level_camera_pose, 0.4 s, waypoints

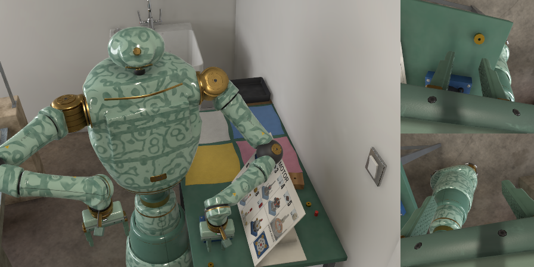R -304 1060 806, 1 100 1, -94 1 -33, 98. L 26 1243 892, -2 100 0, -99 -2 -12, 38. Base. Camera 1335, -2 63 77, 100 2 0
R424765451501600501406501467098 L507811473498600500401498488038 B500500500

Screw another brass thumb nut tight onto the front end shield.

L501820468498600500400498491038
